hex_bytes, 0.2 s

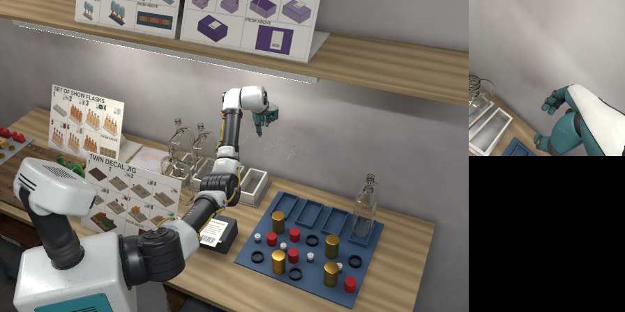R 20 989 1308, 0 100 0, 33 0 94, 42, tips 15 18 124, 24 75 125, 7 76 125, -10 40 66, -22 39 59. Base. Camera 1328, -5 65 76, 100 8 0

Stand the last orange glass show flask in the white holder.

59E7A57FB7FC8018FB8FA800800800800800800800800800800800800800800800800800800
